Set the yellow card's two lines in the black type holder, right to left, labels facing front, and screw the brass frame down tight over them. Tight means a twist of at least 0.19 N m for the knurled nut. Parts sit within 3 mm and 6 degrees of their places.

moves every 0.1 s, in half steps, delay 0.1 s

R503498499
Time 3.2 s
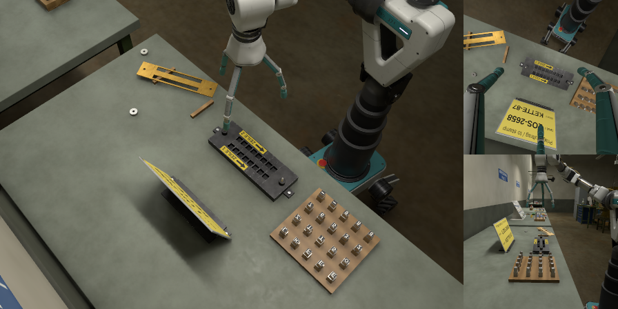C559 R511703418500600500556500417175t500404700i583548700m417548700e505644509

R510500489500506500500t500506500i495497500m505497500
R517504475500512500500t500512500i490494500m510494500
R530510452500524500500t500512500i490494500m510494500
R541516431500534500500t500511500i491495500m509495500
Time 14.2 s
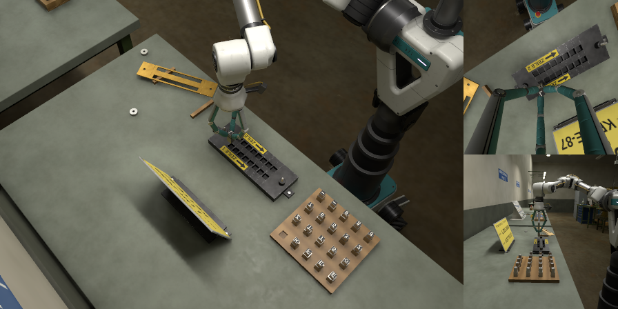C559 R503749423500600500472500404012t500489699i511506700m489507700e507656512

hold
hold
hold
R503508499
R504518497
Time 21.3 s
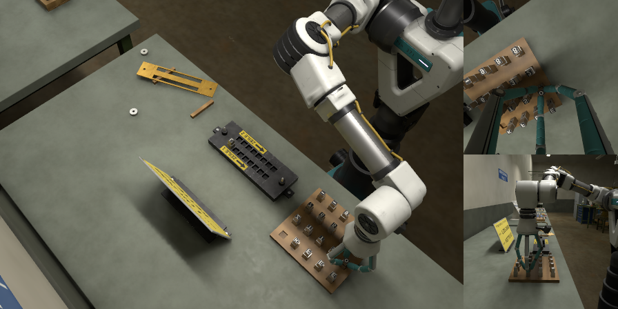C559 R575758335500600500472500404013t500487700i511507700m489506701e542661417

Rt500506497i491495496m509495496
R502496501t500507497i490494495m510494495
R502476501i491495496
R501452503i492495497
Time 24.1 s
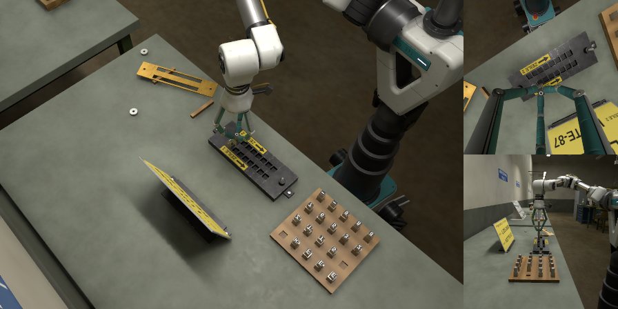C559 R507747419500600500472500404012t500487699i510506699m490506699e507657509

R503526499
R503512499
hold
hold
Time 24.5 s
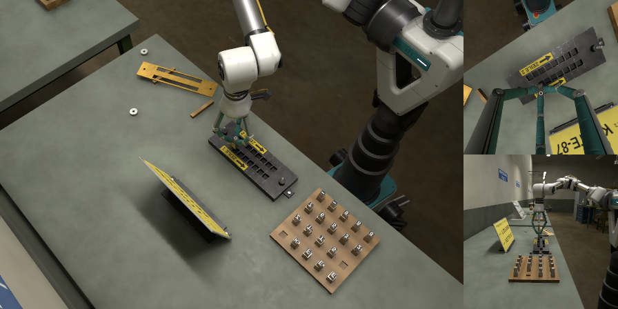C559 R507750419500600500472500404012t500487699i510506699m490505699e506658508

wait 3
R504496497
hold
hold
R505506498
R505516498
R505526498
R504528497
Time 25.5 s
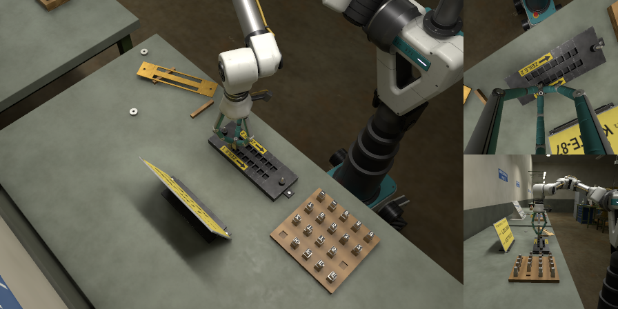C559 R507751419500600500472500404012t500487699i510506699m490505699e506658508

R504528497
R503524499
R503516499
hold
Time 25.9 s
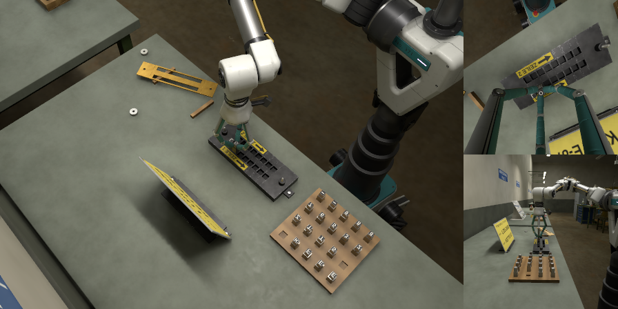C559 R507756419500600500472500404012t500487699i510506699m490505699e505660507

hold
hold
hold
Rt500504499i496497499m504497499
Rt500499500i500500501m500500501
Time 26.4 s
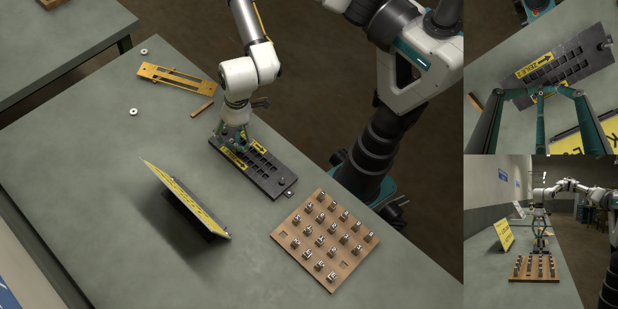C559 R507758419500600500472500404012t500487699i510505699m490505699e505661507

Ri501500500m499500500
Rt500499499i501501499m499501499
Rt500498500i502501499m498501499
Rt500497500i502501500m498501500
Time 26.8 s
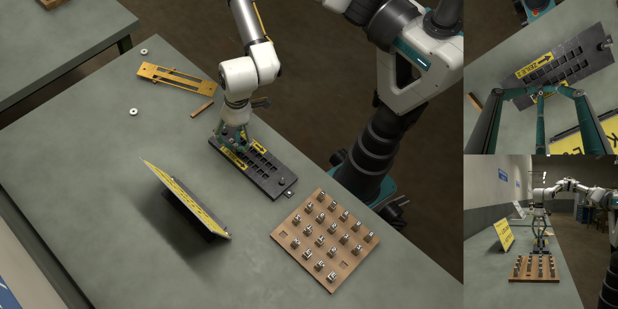C559 R507758419500600500472500404015t500485699i512506700m488506700e505661507

Rt500498500i502501500m498501500
Ri502501500m498501500
R503488499
R503468499i501501500m499501500
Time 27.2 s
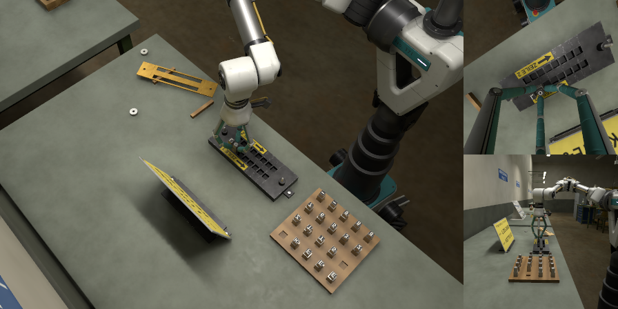C559 R507757419500600500472500404021t500483699i515508699m485508699e505661507

R514452485
R536446460e507468468
R557456430t500500501e505464431
R575472408e504466406
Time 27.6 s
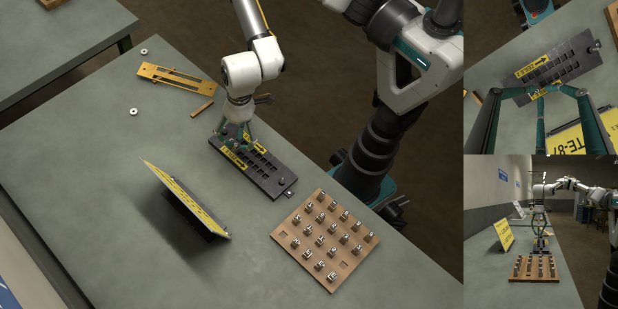C559 R510751415500600500472500404022t500483699i515508699m485509700e505658506

R585488397e504476393
R589496392e508482384
R590498390e512490381
R588498390e517492384
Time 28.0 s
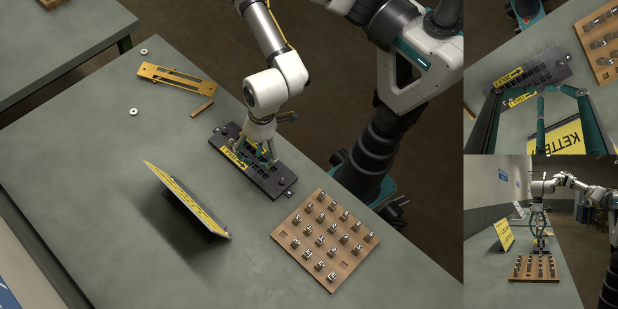C559 R523749399500600501472501404022t500483700i515508699m485509700e507653488

R588498390e525494383
R589498392e531496384
R589498392e538498383
R589498392
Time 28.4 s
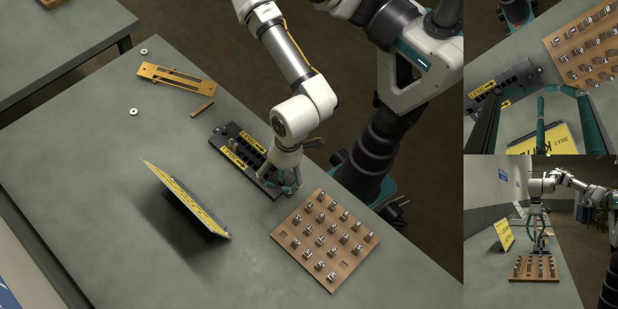C559 R539749378500600501472501404022t500483700i515508699m485509700e513651462

R589498392
R589498392
R589498392e559516391
R586498393e565514396
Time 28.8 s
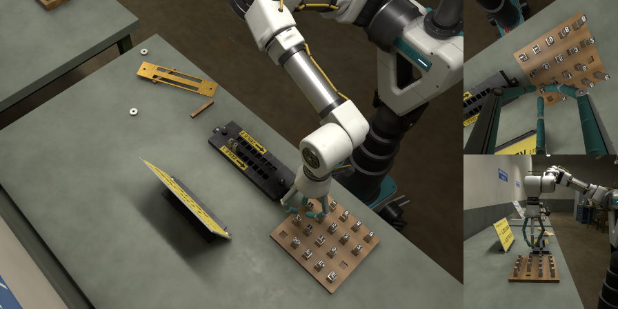C559 R551749363500600501472501404022t500483700i515508699m485509700e519652448

R583504400e566518403
R574512409e560526414
R559524431e546530434
R538534454e529530454
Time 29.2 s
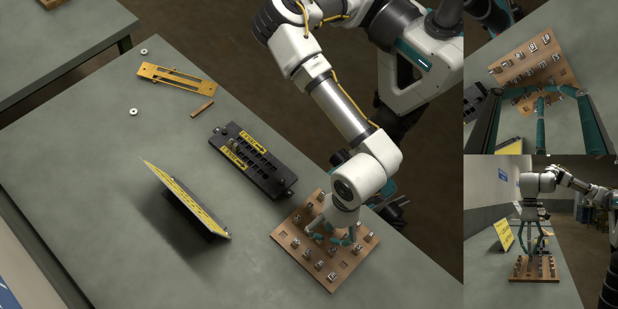C559 R565750345500600501472501404022t500483700i515508699m485509700e532656428

R520540477e512526475
R509540491e504524484
R504532497
hold
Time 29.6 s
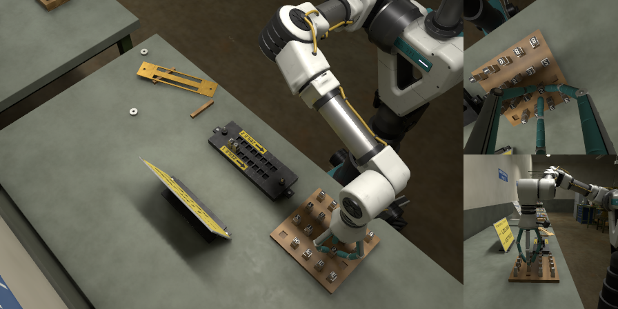C559 R568757342500600501472501404022t500483700i515508699m485509700e534660424

hold
R504500502
hold
hold
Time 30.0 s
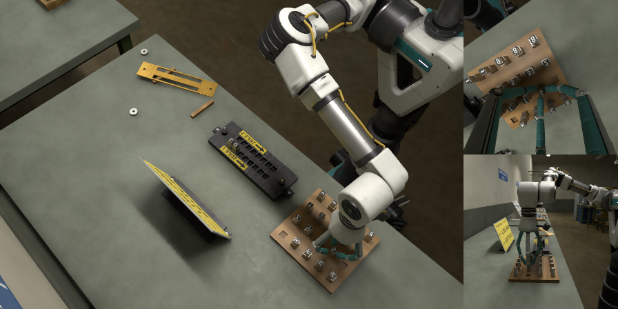C559 R568758342500600500472500404022t500483700i515508699m485509700e534660424

hold
hold
hold
R500498500
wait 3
Rt500504500i498499500m503499500
Rt500506500i496498500m504498500
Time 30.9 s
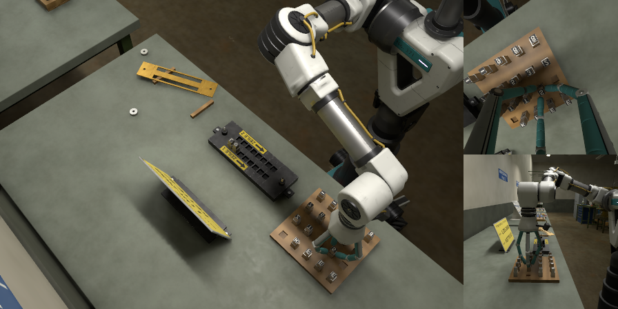C559 R567758342500600500472500404022t500483700i515508699m485509700e534660424

Rt500506500i496498500m504498500
Rt500506500i496498500m504497500
Rt500501499i501500500m504497500
Rt500504498i496497498m503498498
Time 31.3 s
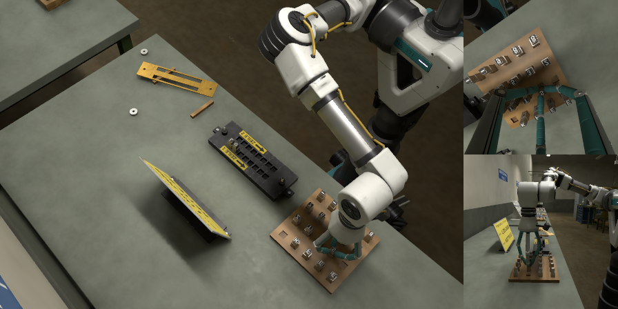C559 R567758342500600500472500404014t500488701i512508700m489507700e534660424

Rt500508497i490494496m508495496
Rt500507498i492495497m505497497
R504496502i493496498
R504478502m506497498
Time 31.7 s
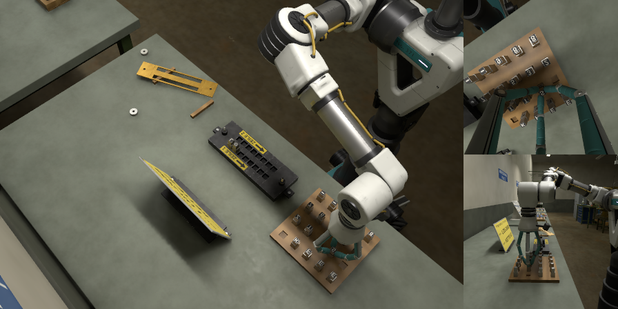C559 R567758342500600500472500404012t500489700i512507699m489506699e534660424

R502454501
R498422504
R490402515e497454528
R470412543e477448556
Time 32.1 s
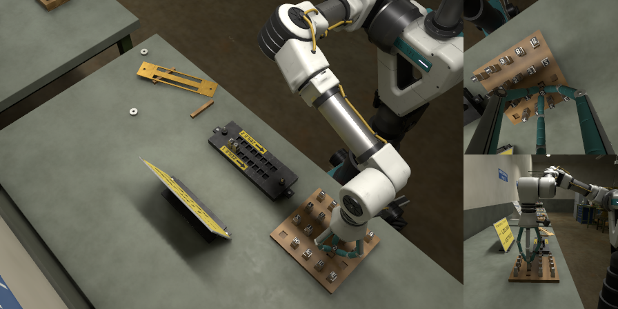C559 R567753343500600500472500404012t500489699i512508700m489507699e534658425

R445438575t500506498i492494497m507495497
R426468600t500507498i491494496m508495497
R416486610i490494496m509495497
R415496614e431490613
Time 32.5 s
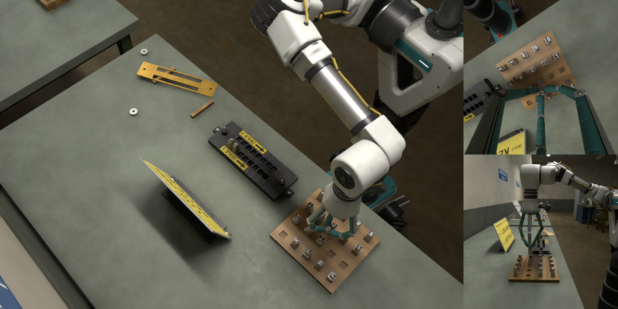C559 R560741352500600500472500404012t500489699i512507699m489507699e528650437

R416498612e438492617
R416496612e446494618
R416498612e450502620
R416498612e455506623
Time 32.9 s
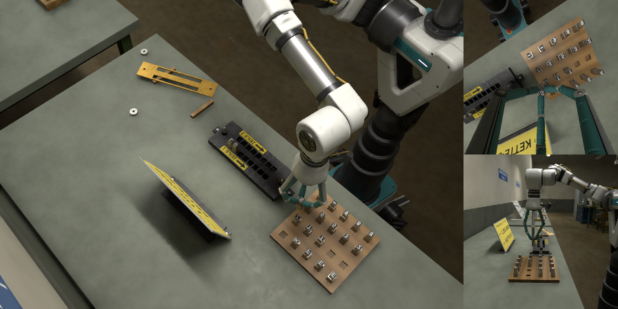C559 R545740371500600499472500404012t500489700i512507699m490507699e516648456

R416498610e461510624
R418498611e468514623
R418498611e474518625
R416498610e480522626
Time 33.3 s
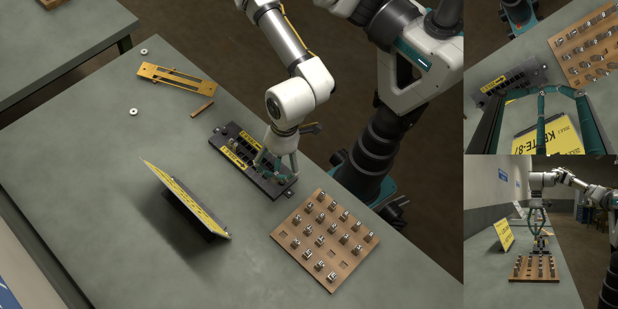C559 R529740391500600500472500404012t500489700i512507699m490507699e508650482

R417498609e487524621
R426504600e492528612
R438514585e495528596
R456528561
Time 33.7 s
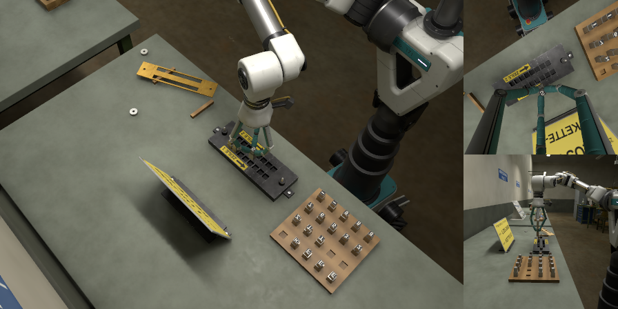C559 R515741409501600500472500404012t500489700i512507699m490507699e507654501

R473540536
R490544515
R498540504
R502526501
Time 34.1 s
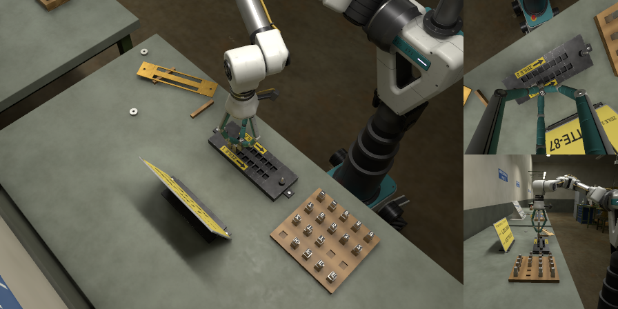C559 R510748415500600500472500404012t500489700i512507699m490507699e505658505

R503512499
hold
hold
hold
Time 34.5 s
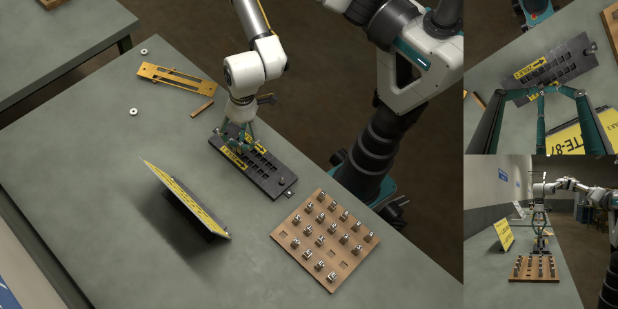C559 R510750416500600500472500404012t500489700i512507699m490507699e505659505

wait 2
R504506500
R504516502
R504526502
R502528501
R504528500
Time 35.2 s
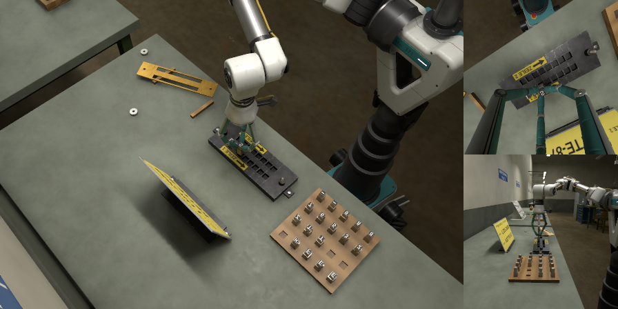C559 R510753416500600500472500404012t500489700i512507699m490507699e504661505

R503524499
R504516500
hold
R503500499
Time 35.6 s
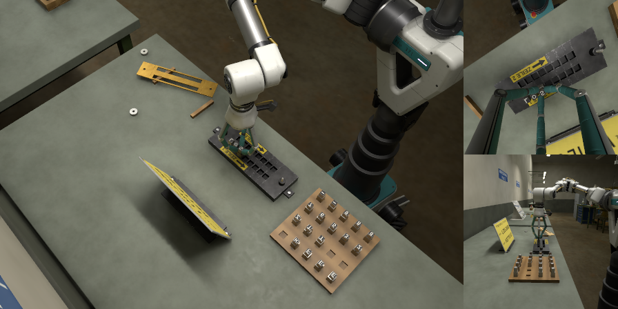C559 R510757416500600500472500404012t500489700i512507699m490507699e504663504

hold
hold
R503498499t500503499i495498498m504497498
Rt500501500i499500500m500500501
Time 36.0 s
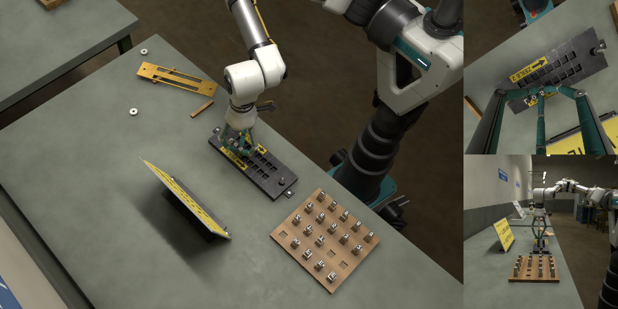C559 R510758416500600500472500404012t500489700i512507699m489507699e504663504

Rt500499500i501500500m499501500
Rt500498500i502501500m499501500
Rt500498500i502501500m498501500
Rt500497500i502501500m498501500
Rt500496500
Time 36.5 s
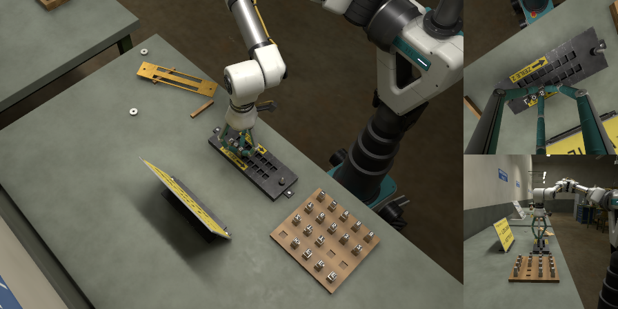C559 R510758416500600500472500404017t500487700i514509699m487508700e504663504

Rm499501500
Rm499500500
Ri500499500
R503486499e504490506
R503468499
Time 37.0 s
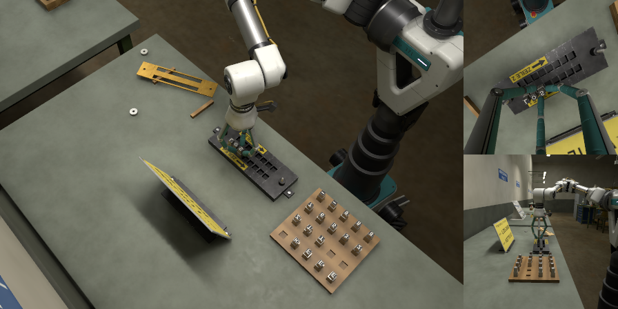C559 R510758416500600500472500404022t500483700i515509700m485509700e504663504

R519452489
R548448470
R580458450
R603474435e507466423
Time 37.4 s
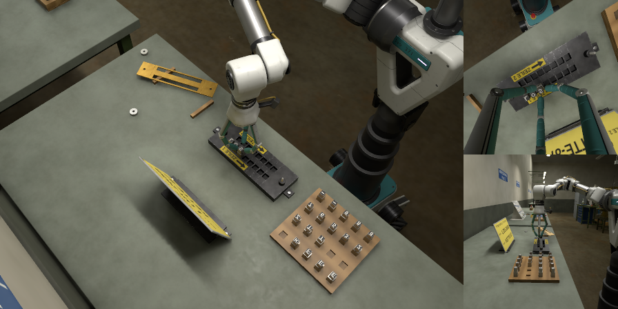C559 R514751413500600500472500404021t500483700i515509700m485509700e505658501

R616488428e509468409
R620494425e513470402
R620498423e516478396
R620498423e521478394
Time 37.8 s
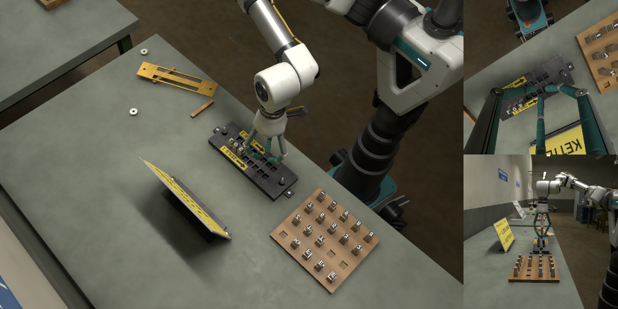C559 R532749402500600501472500404021t500483700i515509700m485509700e507652484

R621498426
R619498427
R612502431
R600510438
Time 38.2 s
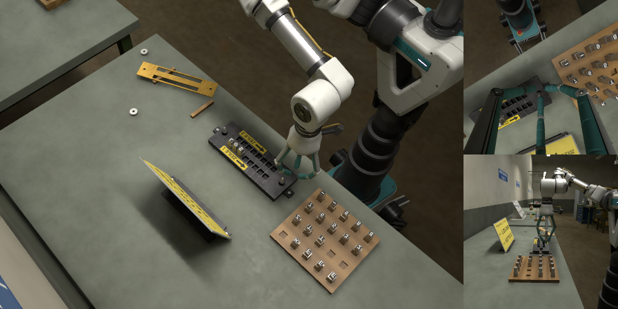C559 R549749391500600501472500404021t500483700i515509700m485509700e511649469

R580524450e527506422
R554536468
R530542484
R514542494
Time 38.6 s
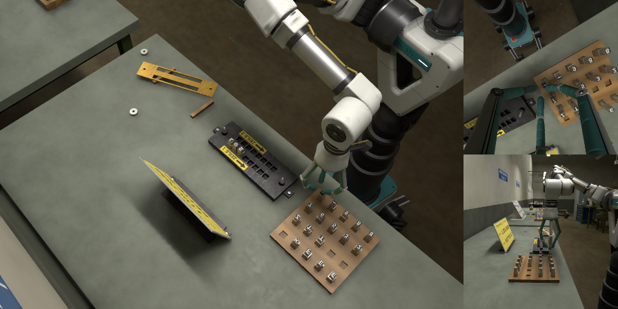C559 R564753382500600501472501404021t500483700i515509700m485509700e517650453

R507532499
R503518499
hold
hold
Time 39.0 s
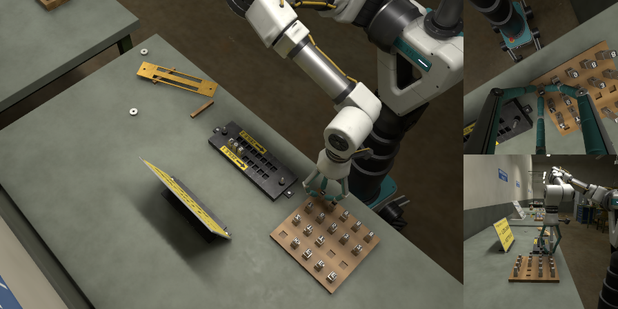C559 R565758381500600500472500404021t500483700i515509700m485509700e516653452

hold
Rt500504500i497499500m503498500
Rt500506500i496498500m505497500
Rt500506500i496498500
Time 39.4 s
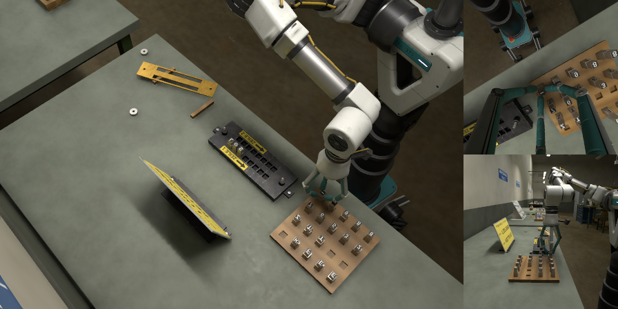C559 R565758381500600500472500404017t500485700i514508700m487508700e516653452

Rt500506500i499500500m505497500
Rt500504498i496497498m504497498
Rt500507497i490494496m509494496
R503496499i489493496
